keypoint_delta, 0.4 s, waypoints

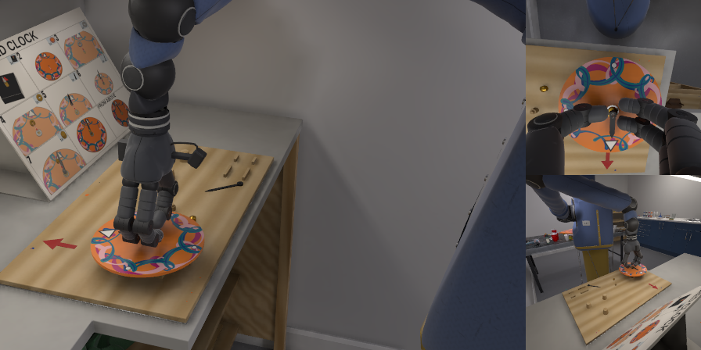R -159 561 809, -2 100 -7, -25 -7 -96, 13, tips 0 -19 159, 15 17 160, -15 17 160. Base. Camera 631, 2 49 87, 100 -3 0

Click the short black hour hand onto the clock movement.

R499500501497499487504501512t500506500i500493500m500492500 B500500500
